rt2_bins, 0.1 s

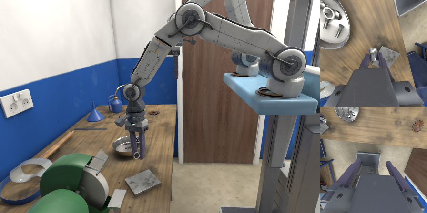R 628 -89 1220, 0 0 -100, 0 -100 0, 80. L 770 237 975, 0 11 -99, -92 39 4, 26. Camera 603 857 1379, 11 -94 -32, -99 -10 -5

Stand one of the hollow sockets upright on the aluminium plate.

0 128 128 128 128 128 128 0 128 132 129 142 122 129 255
